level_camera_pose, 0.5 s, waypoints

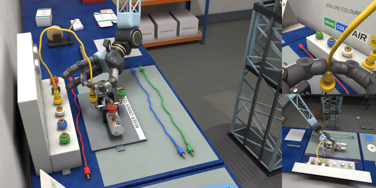R -177 646 977, -46 27 -85, -88 0 47, 1, tips 0 -14 156, 30 95 175, 0 10 157, -30 97 176. Base. Camera 1574, 0 57 82, 100 0 0
R456661494454527415412500547001t500500500i500500500m500500500r500500500 B500500500

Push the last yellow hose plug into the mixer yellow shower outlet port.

R456666495454527415412500547000t500521486m500470479
